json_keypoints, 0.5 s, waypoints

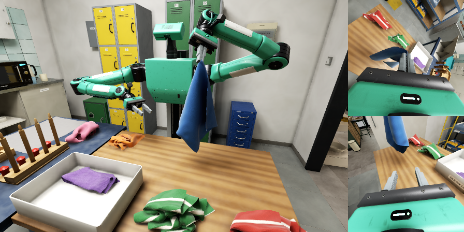R 450 -29 207, 39 86 -34, 92 -39 8, 50. L 518 254 476, 71 1 -70, 41 -82 40, 2. Base. Camera 1189 341 516, -89 -26 -38, -28 96 0
{"right": {"points": [402.5, -131.6, 247.1, 417.6, -15.2, 203.9, 481.8, -42.7, 209.3]}, "left": {"points": [432.4, 253.1, 560.4, 522.2, 245.0, 480.4, 513.4, 262.7, 471.7]}, "base": [0.0, 0.0, 0.000]}

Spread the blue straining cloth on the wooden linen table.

{"right": {"points": [402.5, -131.6, 247.3, 417.6, -15.3, 203.9, 481.9, -42.8, 209.4]}, "left": {"points": [432.3, 253.2, 560.4, 521.8, 245.7, 480.2, 513.7, 262.0, 472.1]}}
